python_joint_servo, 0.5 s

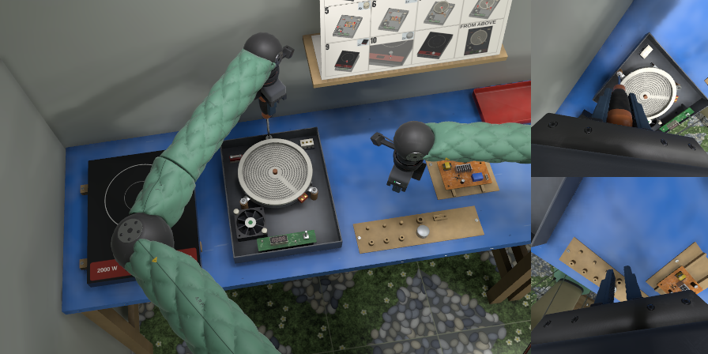R joints 65 43 -81 116 -111 90 23, 656 -121 118, 0 0 -100, 75 -66 0, 17. L joints 76 31 -78 79 77 -92 -23, 924 147 206, 0 0 -100, -94 -34 0, 29. Torso joints 768. Base. Camera 105 317 1415, 46 -8 -89, -26 -96 -5
right.servo_j([1.130, 0.746, -1.415, 2.024, -1.932, 1.577, 0.407])
right.gripper.move(0.017)
left.servo_j([1.327, 0.533, -1.354, 1.378, 1.339, -1.609, -0.404])
left.gripper.move(0.029)
torso.move(0.768)
base.move(0.000, 0.000, 0.000)

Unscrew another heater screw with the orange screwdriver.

left.servo_j([1.359, 0.539, -1.408, 1.380, 1.376, -1.581, -1.392])
left.gripper.move(0.000)
